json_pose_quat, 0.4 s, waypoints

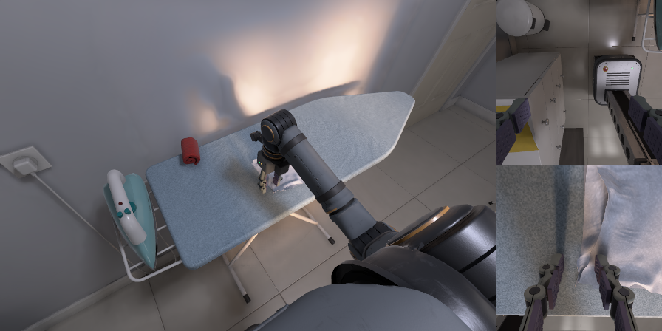R 449 -318 901, 3 0 -100, 0 -100 0, 37. L 402 338 1197, 0 0 -100, 0 -100 0, 106. Camera 119 -39 1501, 54 -33 -77, -52 -85 0
{"right": {"position": [0.449, -0.318, 0.901], "rotation": [0.002, -1.000, 0.002, -0.013], "gripper": 0.037}, "left": {"position": [0.402, 0.338, 1.197], "rotation": [0.000, -1.000, 0.000, 0.001], "gripper": 0.106}}

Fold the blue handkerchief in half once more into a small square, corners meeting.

{"right": {"position": [0.449, -0.324, 0.901], "rotation": [0.000, -1.000, -0.001, -0.015], "gripper": 0.024}, "left": {"position": [0.402, 0.337, 1.197], "rotation": [0.000, -1.000, 0.000, 0.000]}}
